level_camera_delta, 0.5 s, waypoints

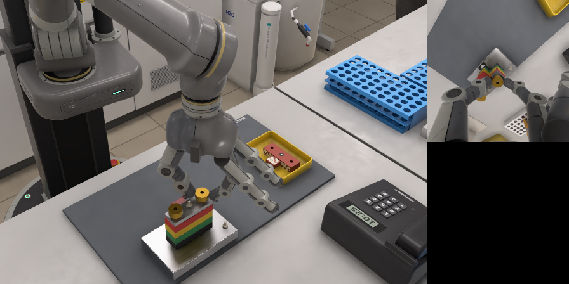R -9 637 624, 1 100 0, 99 -1 -15, 23, tips 0 -25 176, 30 125 157, 0 21 178, -30 122 160. Base. Camera 769, 1 65 76, 100 -2 0

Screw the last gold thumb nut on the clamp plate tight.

R499500500500510500480t500513495i500490509m500479492r500491507 B500500500
